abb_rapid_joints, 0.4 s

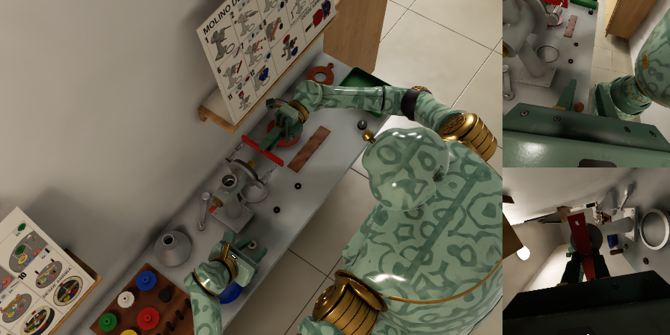R joints 48 35 -46 88 -61 64 -12, 517 -48 950, 1 100 -1, 0 -1 -100, 23. L joints 34 72 -33 128 -86 69 -75, 371 182 934, -1 -79 -61, -100 2 0, 37. Torso joints 269. Base. Camera -13 539 2315, 34 -34 -88, -79 -61 -7
T_ROB_R: MoveAbsJ [48.3,35.1,-46.3,88.4,-61.4,63.5,-11.7], vmax, fine, tool0;
T_ROB_R: g_MoveTo 23.4;
T_ROB_L: MoveAbsJ [33.8,72.0,-33.4,127.6,-85.9,68.6,-75.2], vmax, fine, tool0;
T_ROB_L: g_MoveTo 36.7;
Set_torso [268.8];
Set_base [0.0,0.0,0.0];

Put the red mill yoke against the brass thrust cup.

T_ROB_R: MoveAbsJ [48.8,34.5,-47.0,88.8,-62.0,62.3,-10.2], vmax, fine, tool0;
T_ROB_R: g_MoveTo 0.0;
Set_base [0.0,0.1,0.0];
